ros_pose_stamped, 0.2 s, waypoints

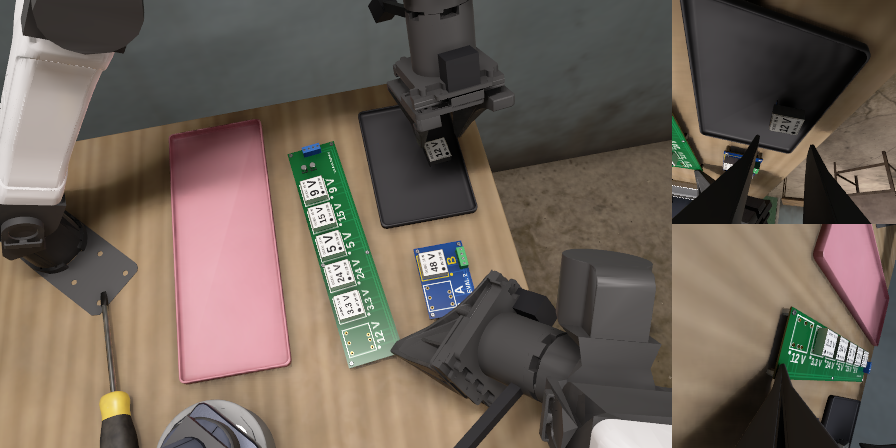R 176 -81 18, 4 78 -63, -3 63 78, 0. L 385 11 48, -31 -39 -87, 78 -62 0, 38. Camera 76 -133 562, 29 30 -91, 58 -81 -9
right_pose: {position: {x: 0.1763, y: -0.0805, z: 0.0182}, orientation: {x: -0.005, y: 0.901, z: 0.432, w: 0.024}}
right_gripper: {position: 0.0000}
left_pose: {position: {x: 0.3848, y: 0.0113, z: 0.0477}, orientation: {x: 0.871, y: 0.420, z: -0.231, w: 0.112}}
left_gripper: {position: 0.0378}

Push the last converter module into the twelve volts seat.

right_pose: {position: {x: 0.1763, y: -0.0804, z: 0.0183}, orientation: {x: -0.005, y: 0.901, z: 0.433, w: 0.024}}
left_pose: {position: {x: 0.3853, y: 0.0104, z: 0.0455}, orientation: {x: 0.871, y: 0.418, z: -0.232, w: 0.114}}
